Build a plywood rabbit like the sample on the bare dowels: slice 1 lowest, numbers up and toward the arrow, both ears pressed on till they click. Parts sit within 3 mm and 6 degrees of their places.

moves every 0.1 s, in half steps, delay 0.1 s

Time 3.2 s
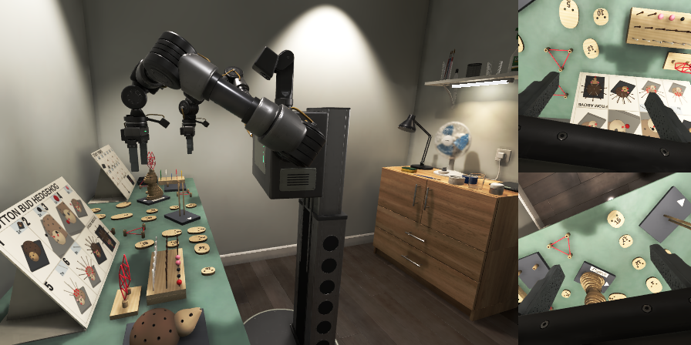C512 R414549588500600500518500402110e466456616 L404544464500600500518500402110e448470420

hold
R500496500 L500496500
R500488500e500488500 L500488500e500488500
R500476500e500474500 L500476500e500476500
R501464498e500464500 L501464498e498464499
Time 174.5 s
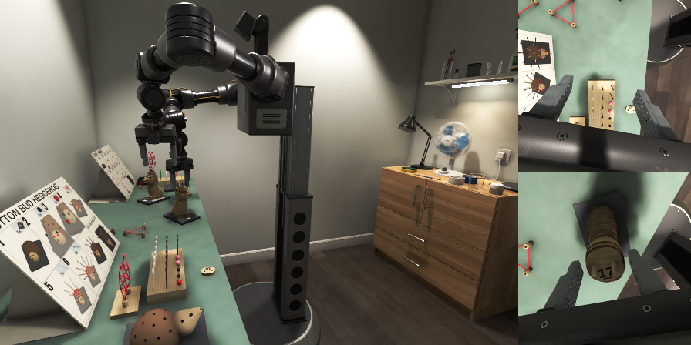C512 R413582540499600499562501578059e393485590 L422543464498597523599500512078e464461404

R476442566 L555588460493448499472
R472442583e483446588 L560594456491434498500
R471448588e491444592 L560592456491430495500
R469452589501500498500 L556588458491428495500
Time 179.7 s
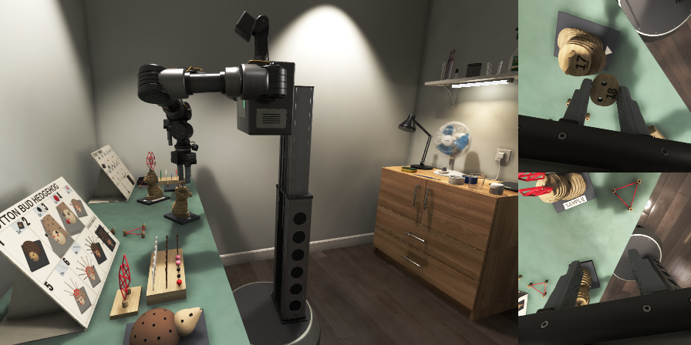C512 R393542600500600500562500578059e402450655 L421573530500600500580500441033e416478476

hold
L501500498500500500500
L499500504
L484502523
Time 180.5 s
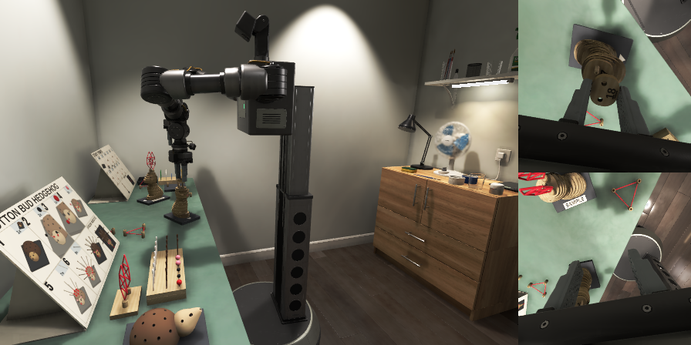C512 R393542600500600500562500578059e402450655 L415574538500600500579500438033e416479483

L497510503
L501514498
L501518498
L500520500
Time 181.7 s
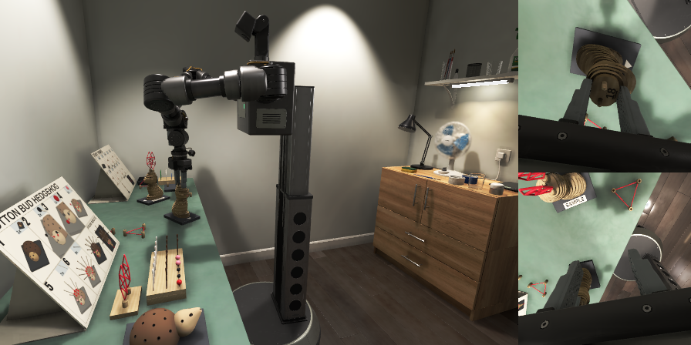C512 R393542600500600500562500578059e402450655 L414582539499600500579501438033e416484485

hold
hold
L500498494
L491492477
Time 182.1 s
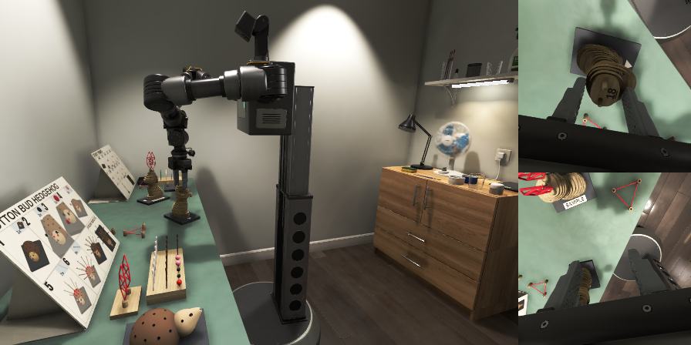C512 R393542600500600500562500578059e402450655 L414582539499600500579501438048e416484485

L482488450
L478486414
L482486385
L489488370
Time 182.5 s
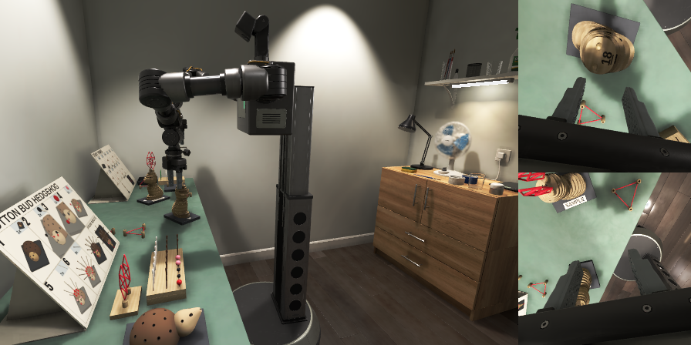C512 R393542600500600500562500578059e402450655 L410579526499600500579501438048e416482476

L496490371501498498476
L500492369500482500500
L502494371500464500500e545484391
L505498373498452499500
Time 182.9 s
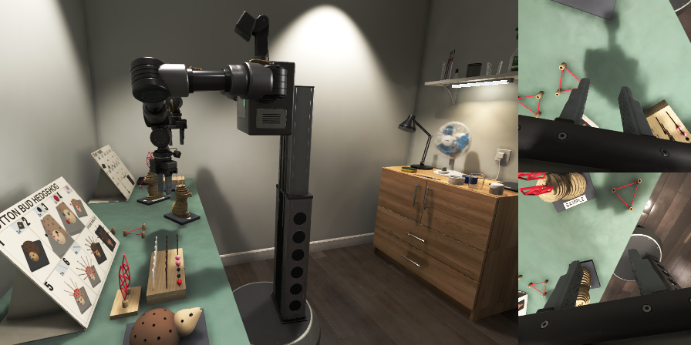C512 R393542600500600500562500578059e402450655 L409577498499600501584501445031e423478450

L506498372498446499500
L506500372500440500500
L509500371500436500500
L510500373500434500500
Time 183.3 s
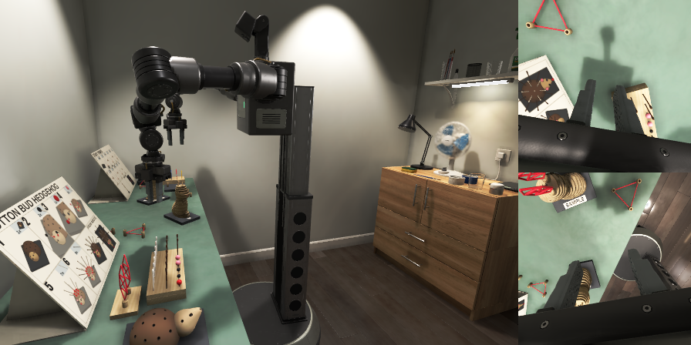C512 R393542600500600500562500578059e403450655 L410577471499600501599501483024e435476428

L512500371498434499500
L512502371498434499500
L512504371500434500500e568498444
L513506373500436500500
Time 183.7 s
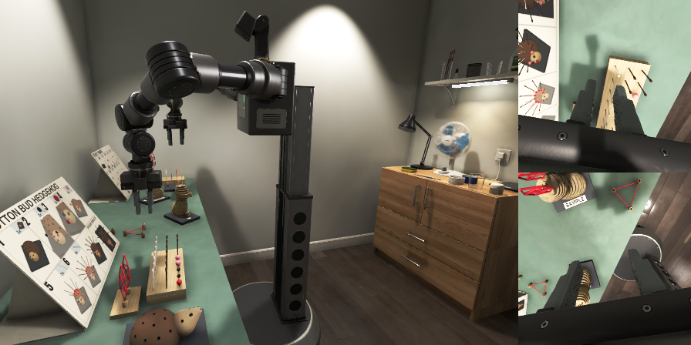C512 R393542600500600500562500578059e403450655 L413577444500600500595500532024e451477412

L513506373500438500500
L513508373500442500500
L514508378500450500500
L511510400497462500500
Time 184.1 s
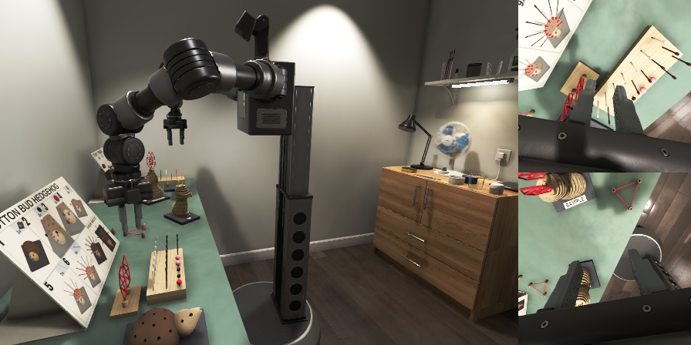C512 R393542600500600500562500578059e402450655 L415579417500600501572499569024e464477403

L508512428497474500500
L504508464
L502502488500496500500
hold
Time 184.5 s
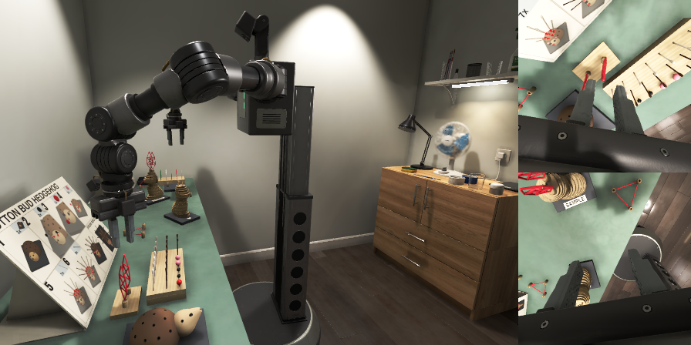C512 R393542600500600500562500578059e402450655 L417581404500600501560500580024e469479401

hold
L500518500497500500500
L500536500497498500500
L500552500
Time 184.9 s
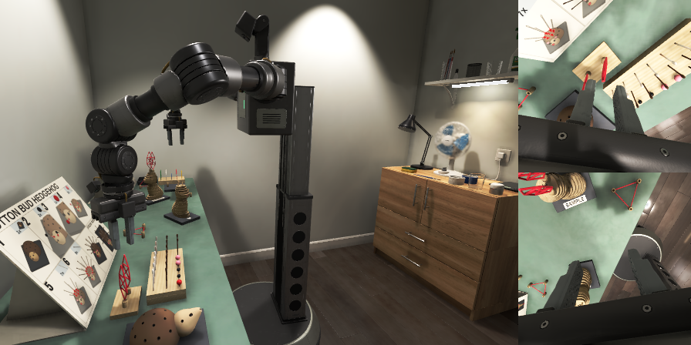C512 R393542600500600500562500578059e402450655 L417583404500600500559500580024e469480401

L500554500
L500544500
L500528500
L500514500
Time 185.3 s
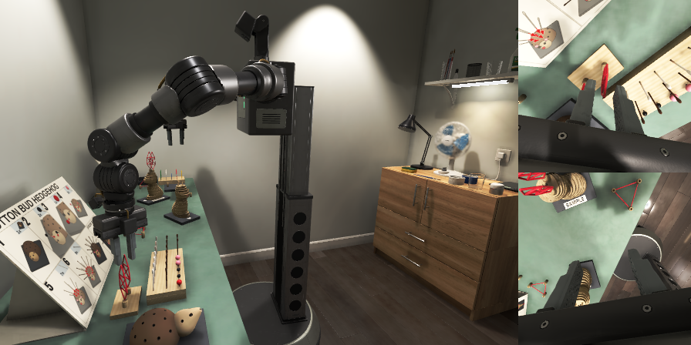C512 R393542600500600500562500578059e402450655 L417593404500600500559500581024e466486403

hold
hold
L500500500500500500476
hold
hold
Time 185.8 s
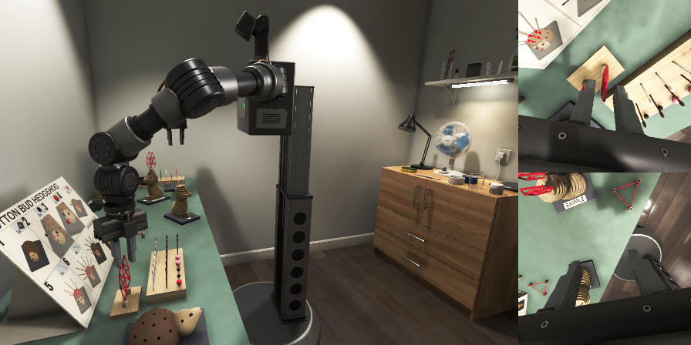C512 R393542600500600500562500578059e402450655 L417594404500600499559501581023e466487403

L502498501
hold
L500494500
L500488500
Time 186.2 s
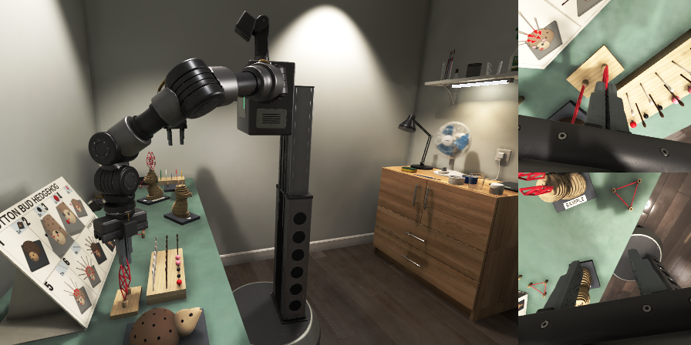C512 R393542600500600500562500578059e402450655 L417594404500600499559501581002e466487403

L500478500
L500468503e504472495
L498458512e505472494
L499452526e508472494
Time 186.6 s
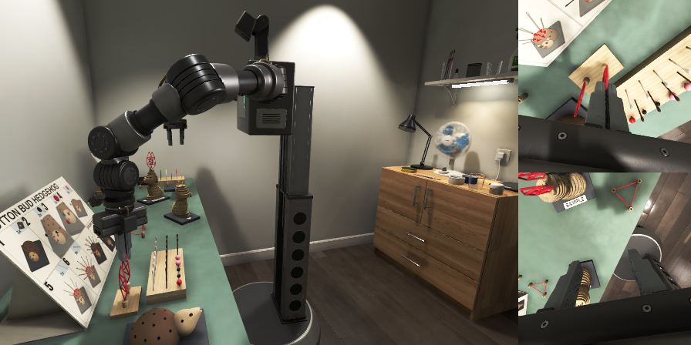C512 R393542600500600500562500578059e402450655 L417590404500600499559501581002e467484403

L502448554e504472495
R500498500 L501444582
L501448598
L499454604501502498500
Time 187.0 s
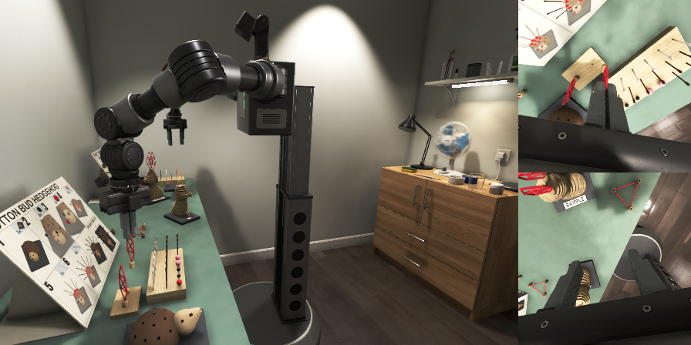C512 R393542600500600500562500578059e402450655 L417579415499600499559501581002e468478402

L499462607
L500464609
L501468608e450482531
L501470611
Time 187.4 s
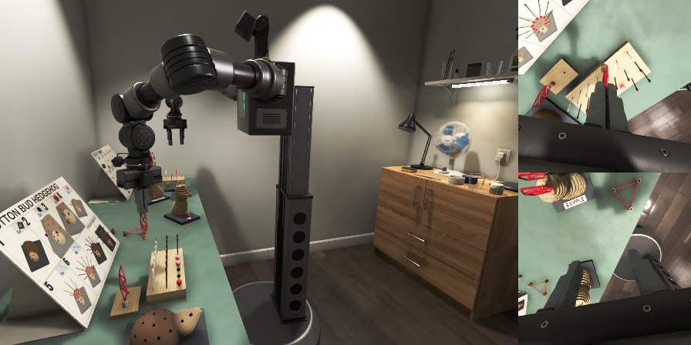C512 R393542600500600500562500578059e402450655 L417570437500600499559501580002e461475405

L500472609500502500500
L500472612e434484554
L500474612e426468569
L500476612e427462574
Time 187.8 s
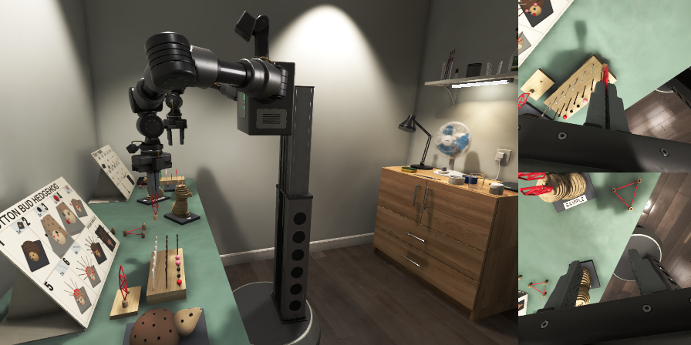C512 R393542600500600500562500578059e402450655 L417564460499600499560501580002e448471414

L501476611501502498500
L501478611
L501480611e440476590
L500478612e442462606
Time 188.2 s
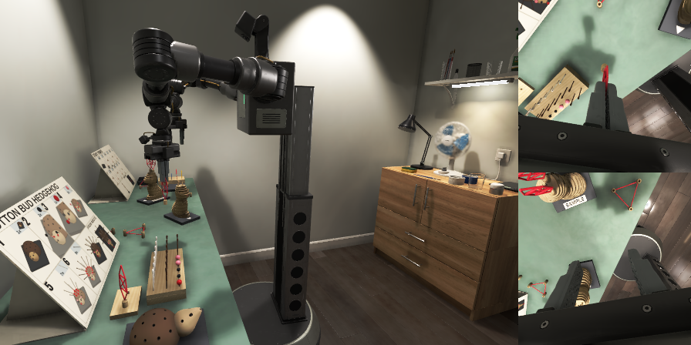C512 R393542600500600500562500578059e402450655 L417559483500600499561501579002e434466431

L500478612e450468607
L500480612500502500500
L498482614
L500484612
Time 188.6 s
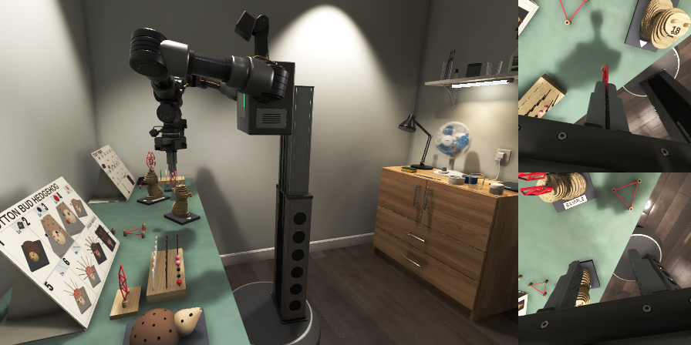C512 R393542600500600500562500578059e402450655 L417555507500600499561501579002e423460453

L498484611
L498486608
L498492590
L498496564
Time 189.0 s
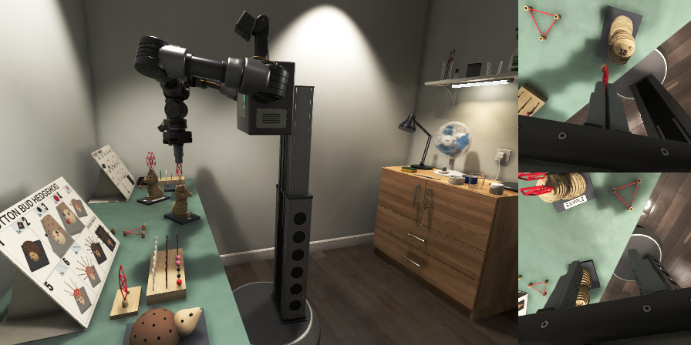C512 R393542600500600500562500578059e402450655 L417552530500600499561501579002e417459475

L499500533
hold
hold
hold
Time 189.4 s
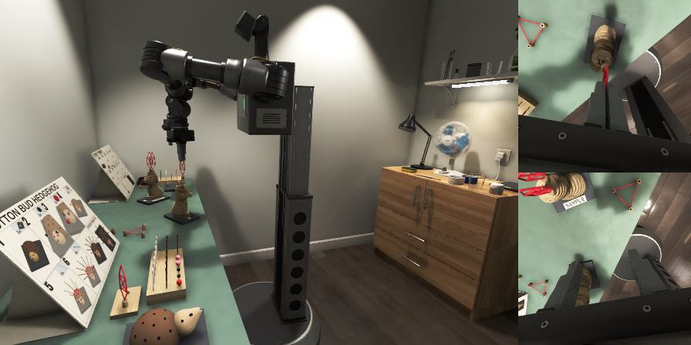C512 R393542600500600500562500578059e402450655 L417552540500600499561501579002e417459484

hold
hold
L495504509
L491510514
